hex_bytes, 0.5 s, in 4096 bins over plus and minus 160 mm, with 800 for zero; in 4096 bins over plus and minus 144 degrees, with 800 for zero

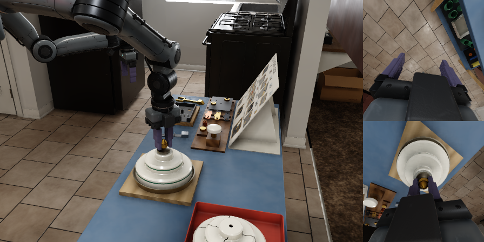R -51 550 925, 0 100 0, -87 0 -50, 25. L -244 555 1555, 0 100 0, 49 0 -87, 94. Base. Camera 684, 0 45 89, 100 -1 0

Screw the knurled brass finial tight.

7FF7F87FF8017FEA0DFEE800800800800800800000800800800
